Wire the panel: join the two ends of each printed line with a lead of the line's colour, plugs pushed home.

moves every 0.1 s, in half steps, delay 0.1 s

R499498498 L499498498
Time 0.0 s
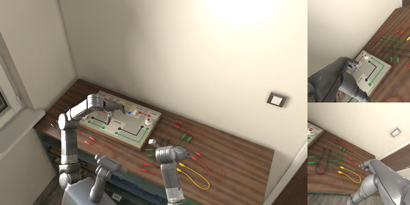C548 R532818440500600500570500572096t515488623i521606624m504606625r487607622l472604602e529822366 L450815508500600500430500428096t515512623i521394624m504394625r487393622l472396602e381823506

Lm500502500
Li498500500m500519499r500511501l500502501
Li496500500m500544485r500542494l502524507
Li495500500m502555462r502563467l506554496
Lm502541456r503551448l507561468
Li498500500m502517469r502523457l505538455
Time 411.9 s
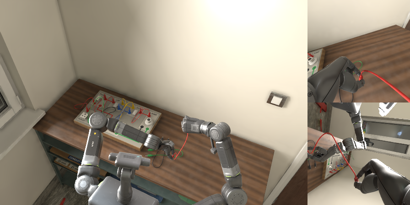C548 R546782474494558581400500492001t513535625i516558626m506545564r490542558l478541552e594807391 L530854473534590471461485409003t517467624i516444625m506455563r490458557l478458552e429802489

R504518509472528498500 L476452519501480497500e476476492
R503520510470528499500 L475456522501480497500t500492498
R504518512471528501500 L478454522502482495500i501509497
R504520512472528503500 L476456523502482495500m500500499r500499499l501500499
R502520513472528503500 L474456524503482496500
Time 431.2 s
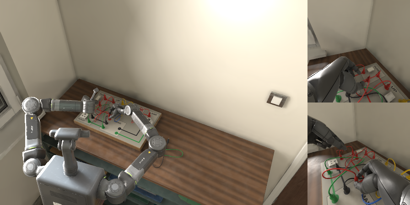C548 R432865554439578485475498597001t514535624i516557625m506545563r490543556l478542551e509831470 L407844566535577554584500446012t515472625i515435626m506457574r490459566l478461559e336798510

R499504498
hold
hold
hold
R500510496500516500500
R502522495500526500500
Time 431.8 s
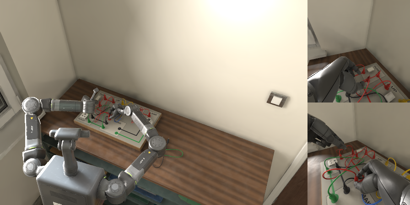C548 R432866554439578486475498597001t514535624i516557625m506545563r490543556l478542551e509831470 L407844566535577554584500446012t515472625i515435626m506457574r490459566l478461559e336798510

R502524495502510499500
R501522497500482500500t502518494i502483494
R499520503500462500500t502520493i503481493
R499520503497456499500t502523491i504478491
R496520502499458498500t502525490i504475489
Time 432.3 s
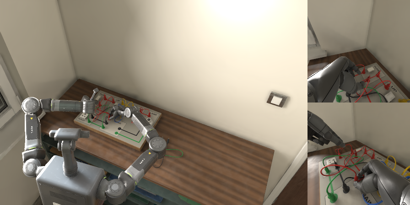C548 R432868554440578484470497595000t517536624i517557626m506545563r490543556l478542551e507836472 L407844566535577554584500446012t515472625i515435626m506457574r490459566l478461559e336798510

R495518498499462498500t501528488i504473487e454522530
R496518497499474498500t501529487i505472486
Ri505472486
hold
hold
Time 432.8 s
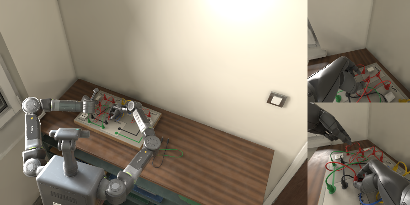C548 R432869554445578471451497587000t517536624i517557625m506545563r490543556l478542551e501838476 L407844566535577554584500446012t515472625i515435626m506457574r490459566l478461559e336798510

hold
R501504497500500500500
R500498500i505473487
Rt501521491i504480491m500500502r500499501l501499501
R499498498t500507497i501495497m500499503r500498506l501499503
Rt499496500i499505500m500499509r500498508l501498504
Rt499495500i499507500m500499506l501498507
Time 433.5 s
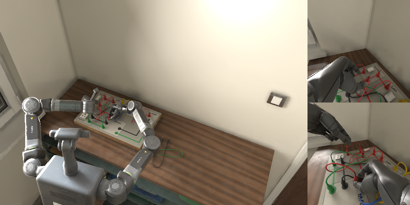C548 R432869554445578471451497587001t516535624i516557625m506544565r490541560l478541553e501838476 L407844566535577554584500446012t515472625i515435626m506457574r490459566l478461559e336798510

Rt499495500i499507501m500500503r500499505
Rt499497500m500500502r500500502
Rt500499500i500504500m500500502r500500501l500500501
R502494499501500502500t500498500i500503500m500500502 L498496496t500501500i499498500
R511484504t500492500i500507500m500500502 L494484487t500507500i499492500
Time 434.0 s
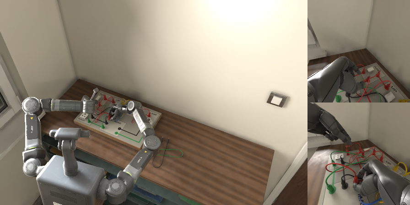C548 R432869554445578471451497587010t515529624i515565625m506544572r490541566l479539559e501838476 L407844566535577554584500446012t515472625i515435626m506457574r490459566l478461559e336798510

R521468510t500491500i500507500 L486466476
R532450515 L479446463i500495500
R540438518m500500501 L476438461
R547428521 L483456471
R549424522t500504500i500498500 L487478487t500497500i500503500
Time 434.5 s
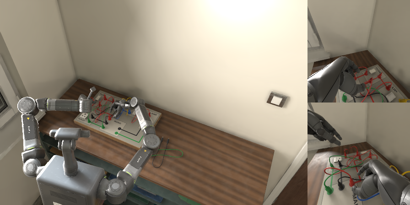C548 R439860558444578472451496587022t515521624i515573625m506544574r490541566l479539559e499833477 L403835560535576554584500446022t515479625i515427626m506457574r490459566l478461559e331794507

R540422513t500506500i500495500 L470490504e473500491
R530426501 L444486513e449502483
R535428485t500504500i500495500 L422486514e431512479
R551434477t500503499i500496499 L421490513e431518479
R569452472t501512497i501488497m500500497r500500498l500500498 L446496509e454514485
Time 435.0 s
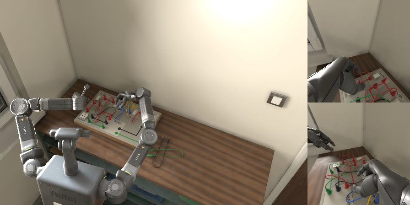C548 R448843559444578472451496587013t515527624i516567625m507544574r490541566l479539559e498824477 L392832561535577554584500446018t515476625i515430626m506457574r490459566l478461559e319796503

R570466474t500501500i500498500m499500500r500499500l501500500
R548482480t501508498i501492498m500500498r500500499l500500499 L499498498500500500500
R523492488t499494502i499506502m500500502r500500501l500500501 L504498498
Ri499505501m500500501e498492501
hold
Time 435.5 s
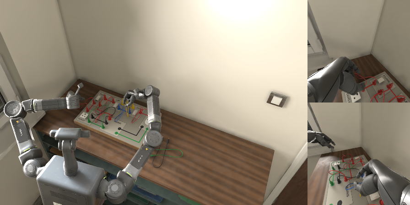C548 R459837555444578472451496587006t515532624i516562625m506544573r490540565l479539559e502822474 L387832563535577554584499446018t515476625i515430626m506457574r490459566l478461559e316796502

hold
hold
B499497500
B498490502
B496479503
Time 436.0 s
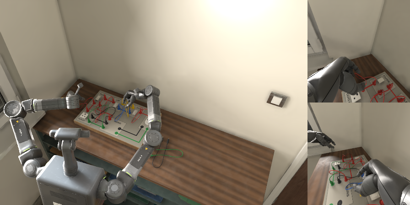C548 R459837555444578471451497587012t515528625i515565625m506544574r490540566l479539559e503822473 L387832563536577554584499446018t515476625i515430626m506457574r490459566l478461559e317796501

B493467505
B490456506
B489448508
L502496495 B488441509
B486435509
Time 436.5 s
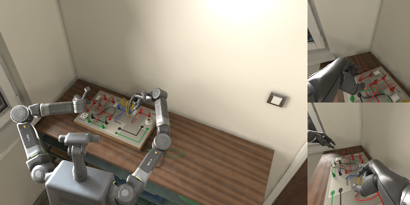C548 R475837546445578470449496586012t515528625i515565625m506544574r490540566l479539559e522822464 L403831552534577554585499447018t515476625i515430626m506457574r490459566l478461559e336796488

B485432510
B485431510
B486431510
B486434510
B487439509
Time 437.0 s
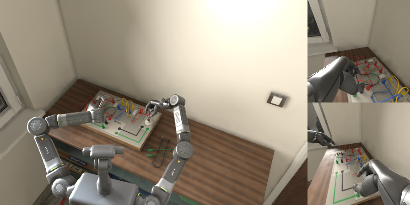C548 R501837532446578468446497584012t515528625i515565625m506544574r490540566l479539559e551822452 L428831535532577556587499451018t515476625i515430626m506457574r490459566l478461559e364796469

B488445508
B490454506
B492464505
B495475504
B497486503
